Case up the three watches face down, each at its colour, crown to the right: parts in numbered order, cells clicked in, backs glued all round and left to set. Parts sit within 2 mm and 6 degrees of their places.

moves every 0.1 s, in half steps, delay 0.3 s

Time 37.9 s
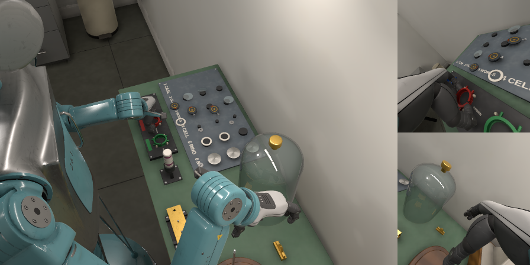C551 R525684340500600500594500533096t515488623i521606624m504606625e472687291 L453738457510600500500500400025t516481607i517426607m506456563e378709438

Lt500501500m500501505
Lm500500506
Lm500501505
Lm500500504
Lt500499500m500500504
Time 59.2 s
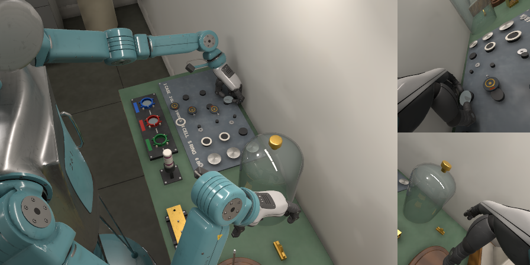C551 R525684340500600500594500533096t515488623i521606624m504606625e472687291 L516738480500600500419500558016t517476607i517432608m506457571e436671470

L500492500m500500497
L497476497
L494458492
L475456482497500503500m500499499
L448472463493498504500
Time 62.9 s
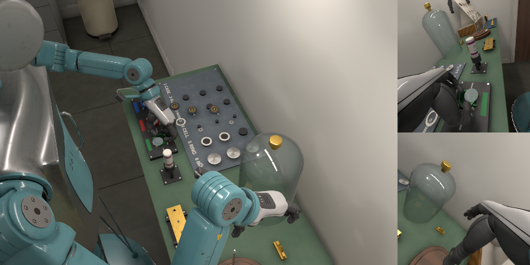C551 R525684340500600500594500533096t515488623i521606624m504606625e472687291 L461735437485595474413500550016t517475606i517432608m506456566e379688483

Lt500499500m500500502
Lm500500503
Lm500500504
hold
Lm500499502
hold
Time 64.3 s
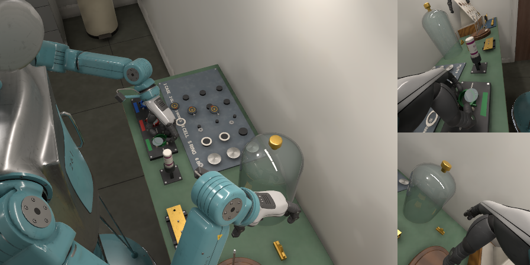C551 R525684340500600500594500533096t515488623i521606624m504606625e472687291 L461735437486596476413500550022t516479607i517427608m506457574e379688483

L494506489521500488500
L498504494
L499502498t500497500i500503500
L500502500500500500500t501495500i501505500
Li501505500
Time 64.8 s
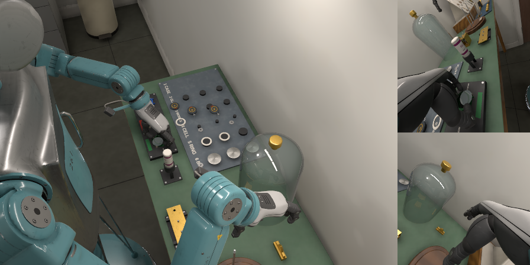C551 R525684340500600500594500533096t515488623i521606624m504606625e472687291 L459735434499600499413500550022t516479607i517427608m506457574e375690480

L500500500t500501499i500501499
Lt499499498i500503498m500500498
Lt499498498i500503498m500500497
Lt500497499i500503499m500500497
Lt500497499m500500497
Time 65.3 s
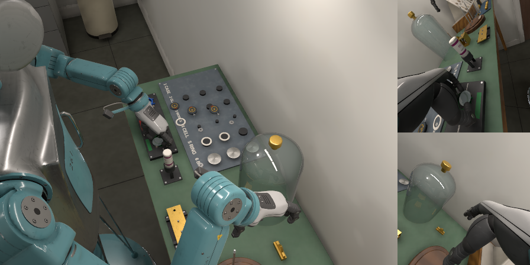C551 R525684340500600500594500533096t515488623i521606624m504606625e472687291 L459736434500600500413500550018t517477607i517430608m506457574e375690480

Lm500500497
Lm500500497
Li501504499m500500497
hold
Lm500500497
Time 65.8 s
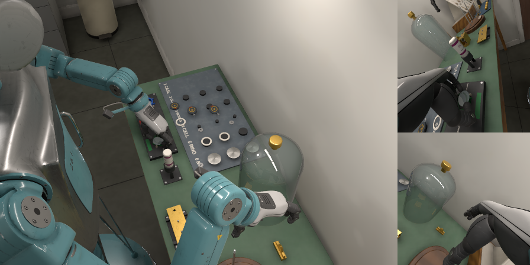C551 R525684340500600500594500533096t515488623i521606624m504606625e472687291 L459735434500600500413500550018t518476606i517430607m506457570e375690480

hold
L501498502
L501492502
L501490502
L500490500
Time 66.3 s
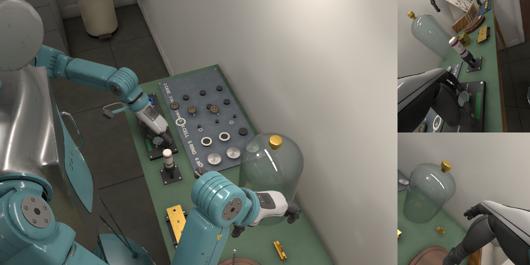C551 R525684340500600500594500533096t515488623i521606624m504606625e472687291 L459735434500600500413500550018t518476606i518431607m506456565e375690480

L500494500
Lt499497500i500503499m500499499
Lt499498500i500502500m500499500
Lm500500501
Lm500500503
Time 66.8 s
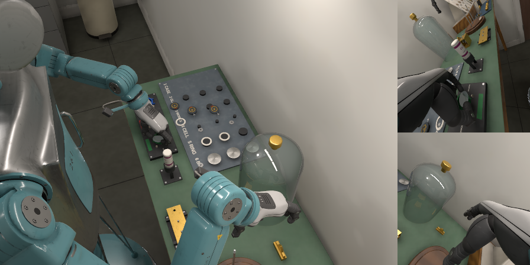C551 R525684340500600500594500533096t515488623i521606624m504606625e472687291 L459733434500600500413500550016t518475606i518432607m506457565e375690480

hold
Li500503499
L500502500t499498499
L500506500t499496499i500504499m500500499
L499508498m500500498
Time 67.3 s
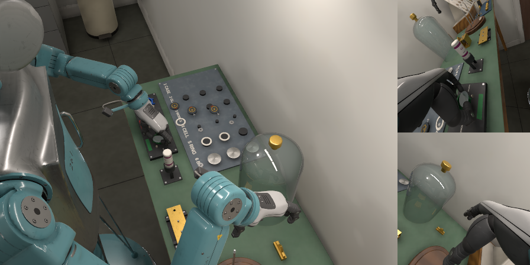C551 R525684340500600500594500533096t515488623i521606624m504606625e472687291 L459733434500600500413500550016t517475606i517432608m506456567e375690480

L499508498
L500508500
L500508500
Lt500497499m500500499
Lt500498499m500499500
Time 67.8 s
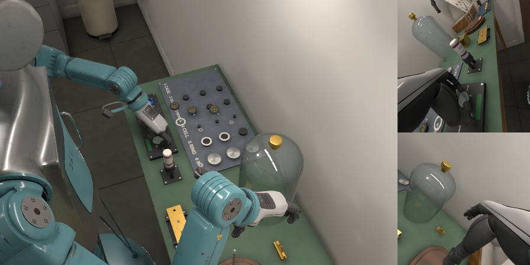C551 R525684340500600500594500533096t515488623i521606624m504606625e472687291 L458735433500600500413500550016t517475606i517432608m506456566e375690480

Lt500499500i500501500m500500501
Lt500501500i500499500m500500501
Lt500502500
Lt500503500i500498500
Lt500503500i500497500
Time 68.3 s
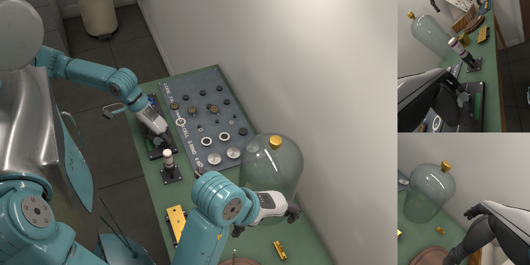C551 R525684340500600500594500533096t515488623i521606624m504606625e472687291 L458735434500600500413500550015t516474606i517433608m506455566e374690480

Lt500503500i500496500
Li499496500
Lm500501504
Lm500501505
Lm500500506
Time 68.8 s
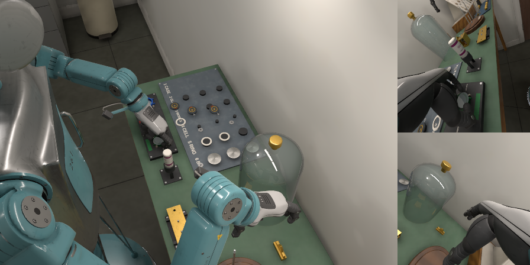C551 R525684340500600500594500533096t515488623i521606624m504606625e472687291 L458736433500600500413500550021t516478606i517429608m506456566e374690480

Li500501500m500500505
hold
hold
L500492500
L500484500500496500500
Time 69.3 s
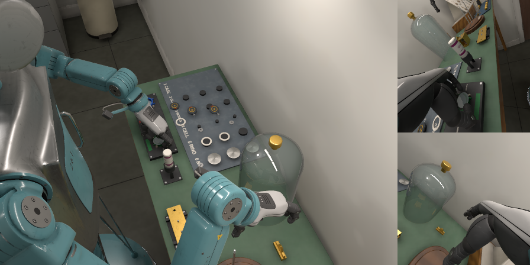C551 R525684340500600500594500533096t515488623i521606624m504606625e472687291 L458736433500600500413500550022t516479606i517427608m506457573e374690480

L501486502500480500500
L500492503500464500500
L500498503500452500500
L501500502500446500500
L501500502500444500500
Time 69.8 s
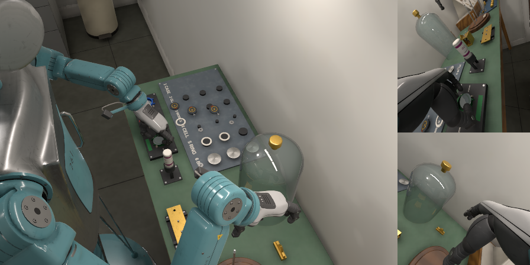C551 R525684340500600500594500533096t515488623i521606624m504606625e472687291 L459733434500600500409500541022t516479606i517428608m506457574e374691479

L501498502502444499500
L501500502502444499500
L501500502501444502500
L500500503501444502500
L501500504502444499500e512524433
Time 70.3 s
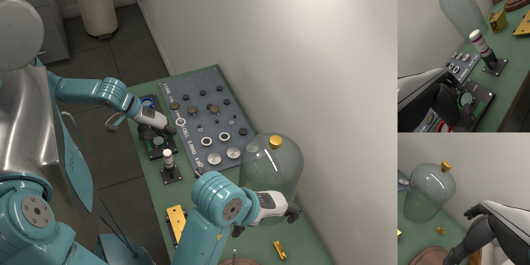C551 R525684340500600500594500533096t515488623i521606624m504606625e472687291 L459733434500600499400500492022t516479606i517428608m506457574e370700464

L501500502502446499500
L501500502501452502500
L500500500501472502500
L501500502502490499500
hold
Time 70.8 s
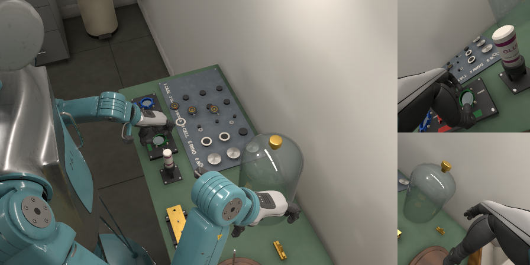C551 R525684340500600500594500533096t515488623i521606624m504606625e472687291 L459733435500600499417500444022t516479606i517428608m506457574e372708445

hold
hold
L499508498
L499516498
L500514500
L500506500
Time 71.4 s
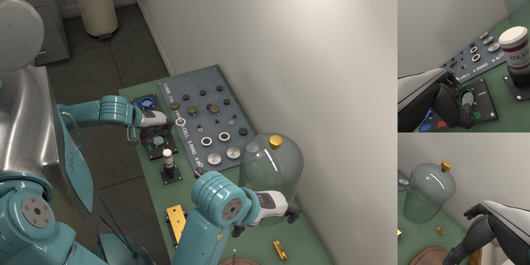C551 R525684340500600500594500533096t515488623i521606624m504606625e472687291 L459733435501600500423501437022t516479606i517428608m506457574e373709440

L500502500
hold
Lt501497500i501503500
Lt501495500i501505500
hold
Li500505500
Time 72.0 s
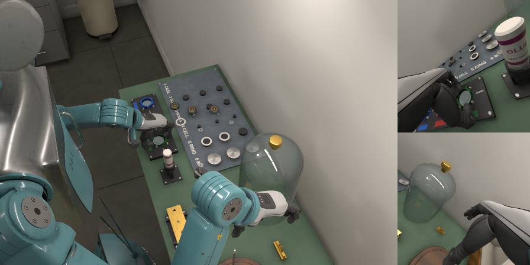C551 R525684340500600500594500533096t515488623i521606624m504606625e472687291 L459735435501600500423501437022t516479606i517428608m506457574e372709440

Lt500502500i500501500
Lt500499499i500503498m500500498
Lt500498499m500500497
Lt500496499i500504499m500500497
Li501504499m500500497
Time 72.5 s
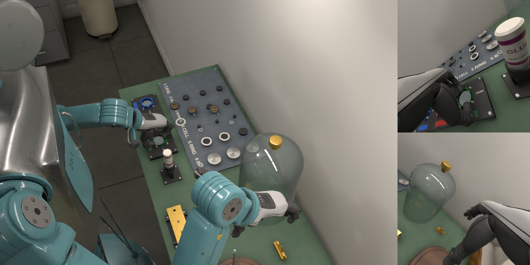C551 R525684340500600500594500533096t515488623i521606624m504606625e472687291 L459735435501600500423501437017t517476607i517432608m506457574e372709440

Li501505499m500500497
Lm500500497
Lm500500497
L500496500
L501490502497500500500m500500497
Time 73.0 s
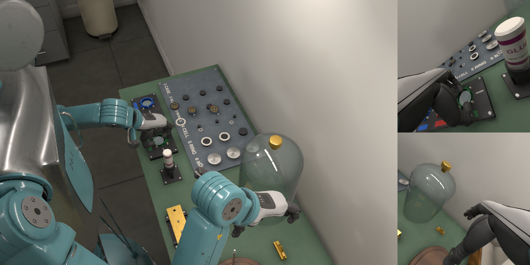C551 R525684340500600500594500533096t515488623i521606624m504606625e472687291 L459735435501600500423501437016t517476607i517432608m506456569e372709440

L501488504488500492500
L502492509477500482500
L502496512471500477500
L503496510470500476500e450482531
L504498507480500483500e467486522
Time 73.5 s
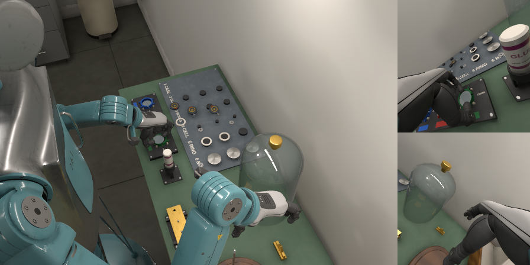C551 R525684340500600500594500533096t515488623i521606624m504606625e472687291 L459734435503600496423500437016t517476607i517432608m507456565e372708441

hold
hold
hold
hold
L499504498
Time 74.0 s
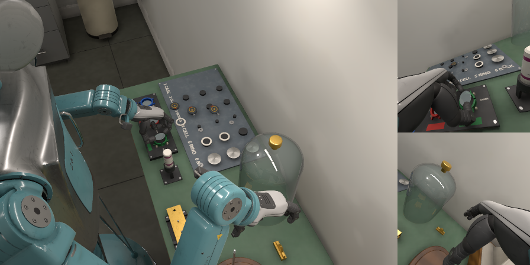C551 R525684340500600500594500533096t515488623i521606624m504606625e472687291 L461733437519596477422500437016t517476607i517432608m507456565e363705446

L499506498
L498508501
L498508501
L498508501
hold
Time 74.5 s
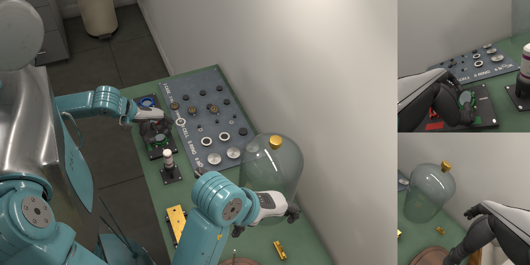C551 R525684340500600500594500533096t515488623i521606624m504606625e472687291 L460734436518596477423500437016t517476607i517432608m507456565e362705446

L500504503
Lt500498499i500503499m500499500
Lt500499500i500501500
L498500501t500501500i500499500m500501500
Lt500502500i500498500m500501500
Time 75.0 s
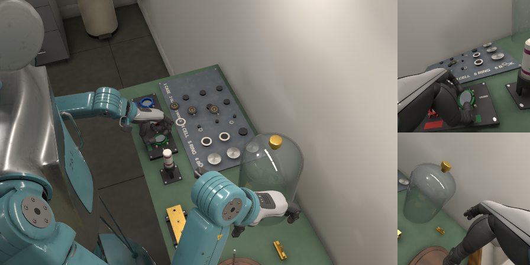C551 R525684340500600500594500533096t515488623i521606624m504606625e472687291 L460735437518596477422500437016t517476607i517432608m507456565e361705446

Lt500503500i500497500
Lt500503500i500497500
Li500497500
Lt499501500
Li499498500
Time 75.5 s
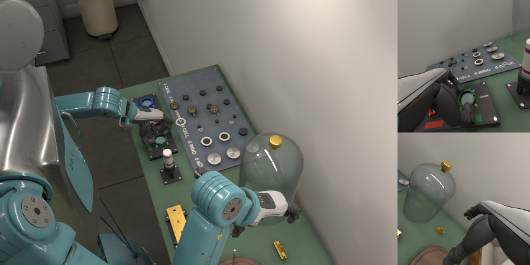C551 R525684340500600500594500533096t515488623i521606624m504606625e472687291 L460735437518596478423500437020t517478607i517430608m507457565e361705446

Lm500500503
Lm500500506
Lm500500506
Lm500500506
L500498500
L500486500
L505474506500502500500i500501500m500499501
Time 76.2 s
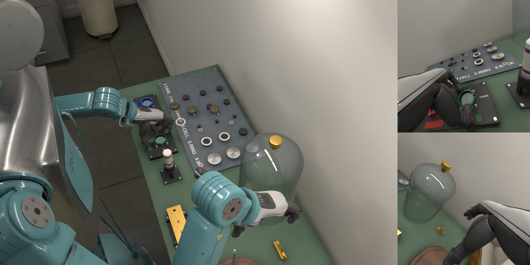C551 R525684340500600500594500533096t515488623i521606624m504606625e472687291 L460735437518596478423500437022t516479607i516427608m507457570e361705446

L526468528505508503500
L546472553511516507500
L562482571518524509500
L568492579522528511500
L572498581523530512500
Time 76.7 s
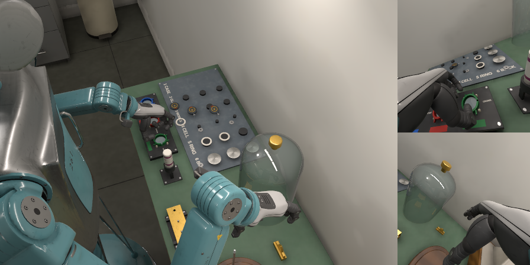C551 R525684340500600500594500533096t515488623i521606624m504606625e472687291 L462731440517596479421500439023t516479607i517428608m507456574e365705449

L570500577521528513500
L556508565516522510500
L541518549512516505500
L520526525507508502500
L506528508
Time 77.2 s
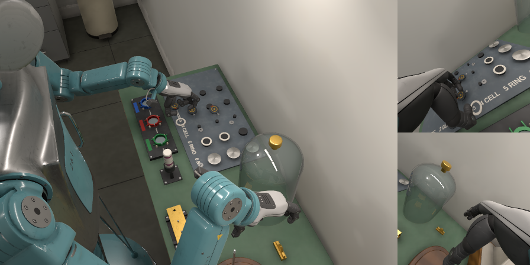C551 R525684340500600500594500533096t515488623i521606624m504606625e472687291 L479729460503600494408500460023t516479607i517428608m506456574e386700466

L500518500
hold
hold
hold
hold
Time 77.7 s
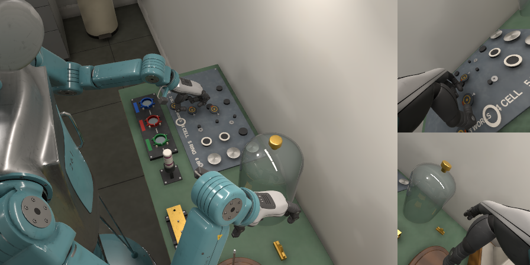C551 R525684340500600500594500533096t515488623i521606624m504606625e472687291 L485734467500600500406500467022t516479607i517428608m506456574e391699469

L500508500
L500516500
L501518502
L501514502
L500510500
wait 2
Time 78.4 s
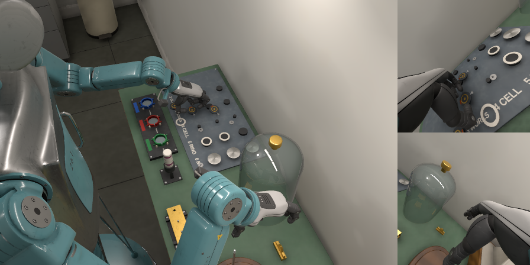C551 R525684340500600500594500533096t515488623i521606624m504606625e472687291 L485737467500600500406500467022t516479607i517428608m506456574e390699468

Lt501497500i501503500
Lt501495500i501505500
Li501505500
Lt500497500i500505500
Lt500501499i500501499
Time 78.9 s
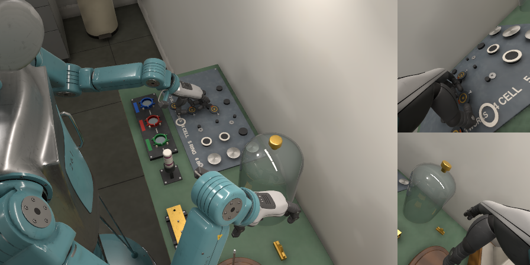C551 R525684340500600500594500533096t515488623i521606624m504606625e472687291 L485738467500600500406500467020t517478607i517430608m506456574e390699468

Lt500500499i500502499m500500498
Lt500498499i500503499m500500497
Lm500500497
Lm500500497
hold
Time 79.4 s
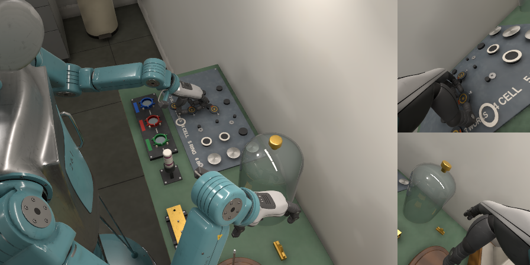C551 R525684340500600500594500533096t515488623i521606624m504606625e472687291 L485738467500600500406500467018t517477606i517433608m507456573e390699468

Lm500500498
hold
L500494500
L500486500
L500472500
L491462502
L462464511496502498500
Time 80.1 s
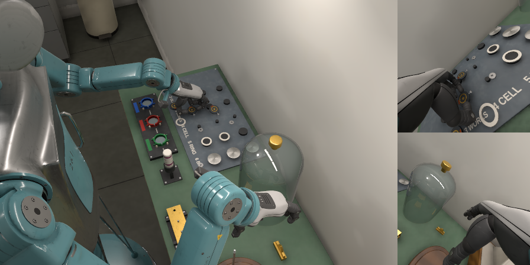C551 R525684340500600500594500533096t515488623i521606624m504606625e472687291 L485737467500600500406500467016t517475607i517432608m507456569e390699468

L429474518492502496500
L409486521489500496500
L403496524486500496500
L403502524485500497500
L405502524486502496500
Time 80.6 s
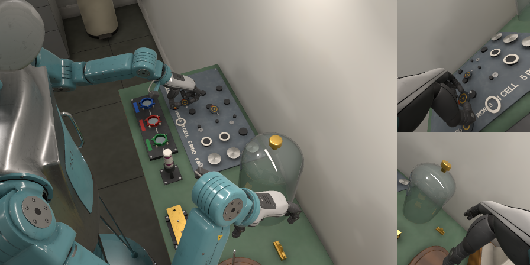C551 R525684340500600500594500533096t515488623i521606624m504606625e472687291 L477729469502600497405501468016t517475607i517432608m507456568e382697472

L416502521489502496500
L430508516492500499500
L459518510494500499500
L485524504
L497518500
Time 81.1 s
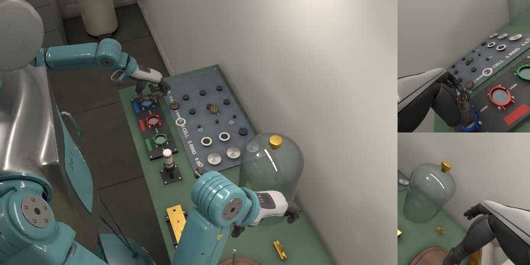C551 R525684340500600500594500533096t515488623i521606624m504606625e472687291 L452729475506599485405501469016t517475607i517432608m507456568e353685477

L500506500501500502500
L500500500
hold
hold
L500506500501500502500
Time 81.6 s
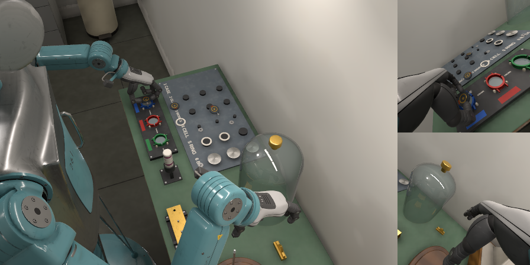C551 R525684340500600500594500533096t515488623i521606624m504606625e472687291 L447733476506598483405500469016t517475607i517432608m507456568e348683475

L500510500504500502500
L500512500
L500510500506500501500
L500506500511500504500
L499502498518500506500
L499502496525500508500
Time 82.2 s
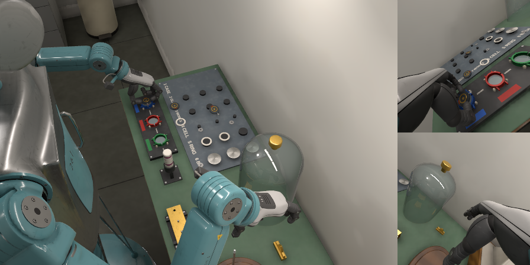C551 R525684340500600500594500533096t515488623i521606624m504606625e472687291 L447735476505599485405500469016t517475607i517432608m507456568e348684475

L500504497526500510500
L500504497516500507500t499500500i500501500
Lt500501500i500499501
Lt500501500i500498501
Lt500502500i500497501
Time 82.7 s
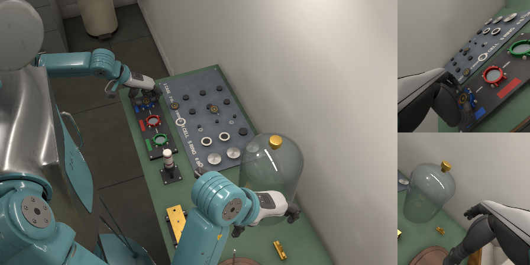C551 R525684340500600500594500533096t515488623i521606624m504606625e472687291 L446735476500600502405500469016t517475607i517433608m507456568e351688472

Lt499503500i499496501
Lt500503500i499495501
Lt500501500i499495501
Li499495501
hold
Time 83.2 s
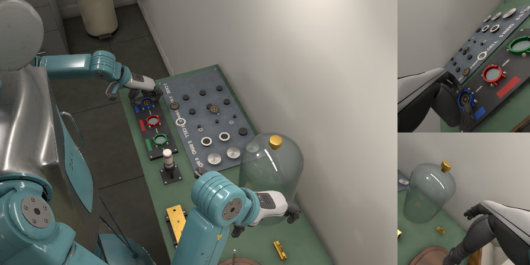C551 R525684340500600500594500533096t515488623i521606624m504606625e472687291 L446735476499600505405500469019t517478607i517431608m507456568e351688472

hold
Lm500500501
Li500501499m500500503
Lm500500504
Lm500500504
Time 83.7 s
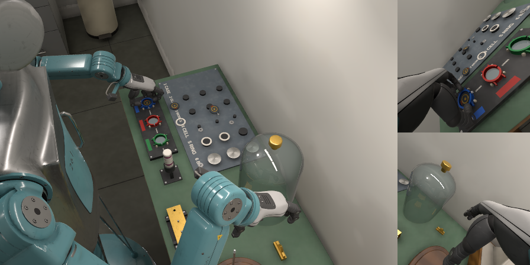C551 R525684340500600500594500533096t515488623i521606624m504606625e472687291 L446736476498600505405500469023t517479607i516426609m507456568e351688472

L500496500i500501500
L500486500i500501500
L506476501m500500501
L530468496503500500500
L560466491504500502500
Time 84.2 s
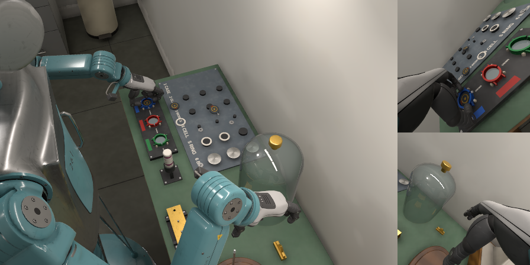C551 R525684340500600500594500533096t515488623i521606624m504606625e472687291 L446735476498600505405500469023t517479607i516427608m507456573e351688472

L583480488507498505500
L598494486509498505500
L604498484509500505500
L604498484509500505500
L604500484511500504500
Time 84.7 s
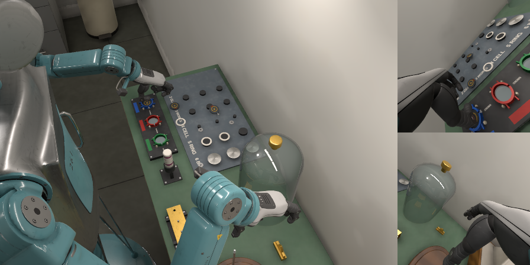C551 R525684340500600500594500533096t515488623i521606624m504606625e472687291 L457729475496600508405499468022t517479607i516427608m507456574e365693474

L602500482511500504500
L601498484511500504500
L597500485508500504500
L579510489507500502500
L556520492506500501500
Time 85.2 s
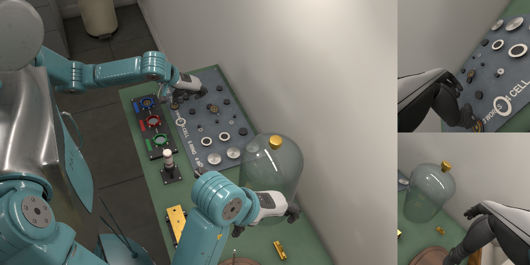C551 R525684340500600500594500533096t515488623i521606624m504606625e472687291 L485729471491598517406497467022t517479607i516427608m507456574e397698468

L529526494
L509526498
L500518500
hold
L498502501
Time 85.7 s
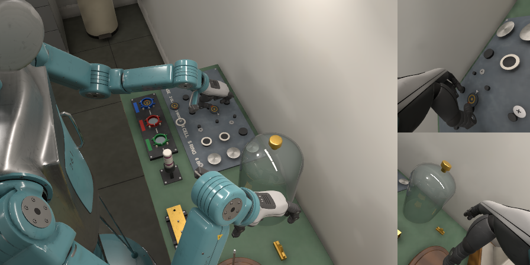C551 R525684340500600500594500533096t515488623i521606624m504606625e472687291 L503732468488597523406496467022t517479607i516427608m507456574e415695461

hold
hold
hold
L498508501
L500516503
L500520503499500498500
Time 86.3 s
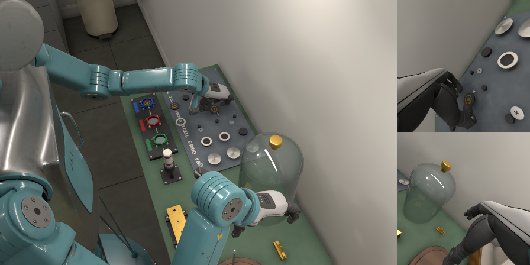C551 R525684340500600500594500533096t515488623i521606624m504606625e472687291 L503734468489597523406497467022t517479607i516427608m507456574e414696461

L501518502
L501512502
L500506500
hold
hold
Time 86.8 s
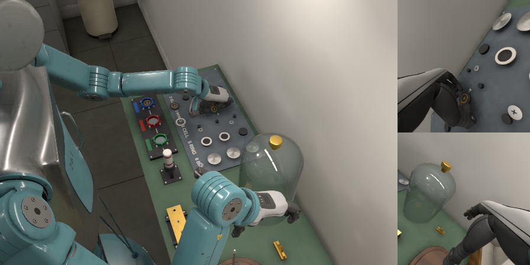C551 R525684340500600500594500533096t515488623i521606624m504606625e472687291 L503738469489597522406497467022t517479607i516427608m507456574e414697460

Lt500497500i500503500
Lt501495500i501505500
Li501505500
Li501505500
Lt499501499i500501499
Lt499501499i500502499m500500498
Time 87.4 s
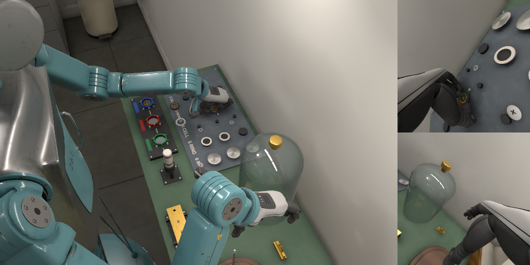C551 R525684340500600500594500533096t515488623i521606624m504606625e472687291 L503739469489597522406497467019t517477607i517430608m507456574e413697460

Lt500499499i500503499m500500497
Lt500498499m500500497
Lm500500497
Lm500500497
Lt500499500
